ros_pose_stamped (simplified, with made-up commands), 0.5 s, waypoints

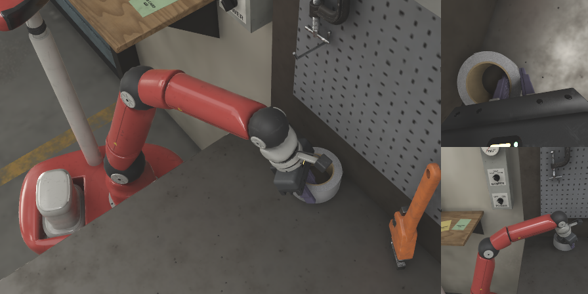R 490 -337 880, 39 -18 -90, -47 -88 -2, 22. Camera 258 -909 1928, 5 57 -82, 98 -17 -6
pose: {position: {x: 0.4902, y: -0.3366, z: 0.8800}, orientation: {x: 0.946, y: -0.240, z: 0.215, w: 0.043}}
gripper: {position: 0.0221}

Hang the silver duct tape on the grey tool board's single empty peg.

pose: {position: {x: 0.4548, y: -0.3262, z: 0.9769}, orientation: {x: 0.858, y: -0.356, z: 0.335, w: -0.159}}
gripper: {position: 0.0000}
